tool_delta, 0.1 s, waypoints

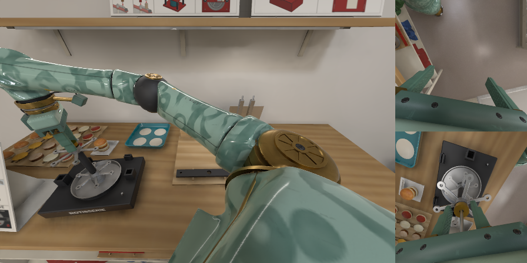R -395 283 302, 0 100 -1, 57 -1 -82, 40. L -649 185 -398, 0 100 0, -50 0 -86, 110. Base. Head -59 38. Camera 1431, 0 61 79, 100 0 0

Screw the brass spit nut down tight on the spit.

R499500501501500404500 L500500500501500501500 B500500500 E501500
